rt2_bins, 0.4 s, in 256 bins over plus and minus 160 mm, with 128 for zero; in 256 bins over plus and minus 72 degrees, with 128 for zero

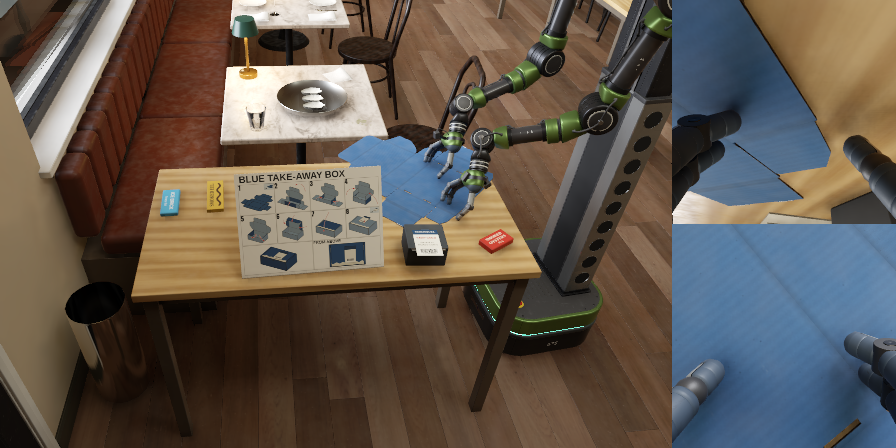R 519 -97 26, 47 3 -88, 8 -100 1, 85, tips 0 -49 146, 12 48 147, -12 58 147. L 540 137 25, 47 3 -88, -9 100 -2, 74, tips 0 49 146, 12 -36 146, -12 -48 147. Base. Camera 1266 1471 1173, -18 -74 -65, -98 21 3

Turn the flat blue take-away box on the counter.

0 107 124 128 128 128 128 90 128 128 128 128 128 128 128 114 130 163 167 128 128 128 128 94 128 128 128 128 116 129 128 128 128 128 128 128
